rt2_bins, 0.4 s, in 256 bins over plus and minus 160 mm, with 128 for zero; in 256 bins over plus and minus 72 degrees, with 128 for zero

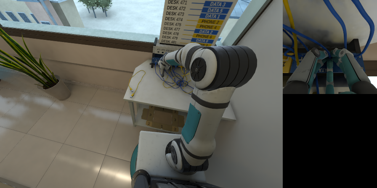R 740 58 80, 71 -8 -70, 63 51 58, 11, tips 0 -13 145, 13 -4 146, 9 10 147, -8 11 141, -11 -5 147. Base. Camera 14 194 616, 58 5 -81, 9 -100 0

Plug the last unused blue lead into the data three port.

0 136 127 129 128 128 128 255 128 127 129 130 128 129 129 129 129 126 130 130 126 128 129 128 128 128
